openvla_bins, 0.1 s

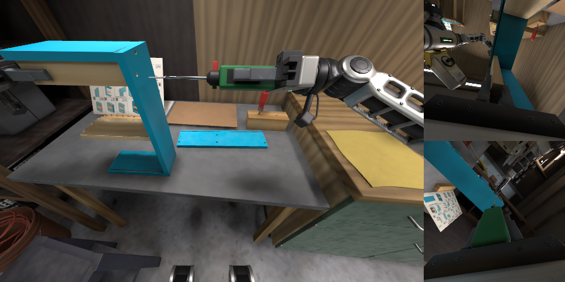R 54 -129 287, -100 -2 4, -5 24 -97, 42. L -347 -145 299, 100 4 -4, 5 -70 71, 16. Base. Head 0 44. Camera 461, 0 -72 -70

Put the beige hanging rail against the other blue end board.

122 127 127 128 128 129 73 128 128 128 128 128 128 0 128 128 128 128 128
